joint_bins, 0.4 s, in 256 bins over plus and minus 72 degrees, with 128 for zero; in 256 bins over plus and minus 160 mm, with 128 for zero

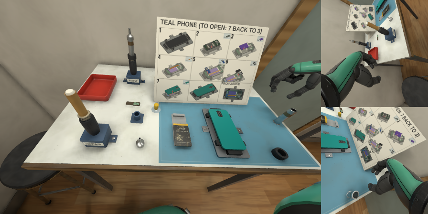R joints 9 65 52 89 89 -103 -41, 412 -570 909, -1 1 -100, 87 49 0, 35, tips 15 22 124, 24 72 125, 6 72 125, -10 40 66, -21 39 60. L joints 77 102 -38 123 124 -63 -60, 458 311 966, 41 10 -91, -24 97 -1, 32, tips 15 -23 124, 24 -70 125, 6 -71 125, -10 -40 66, -21 -39 59. Torso joints 117. Base. Head -16 30. Camera 218 -25 1144, 64 -24 -73, -26 -96 8

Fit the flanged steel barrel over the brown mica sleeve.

117 130 144 127 137 117 117 94 128 128 128 128 128 128 128 128 128 128 128 128 128 128 128 128 128 128 128 128 128 128 87 128 128 128 128 128 128 128 128 128 128 128 128 128 128 128 128 128 128 128 128 128
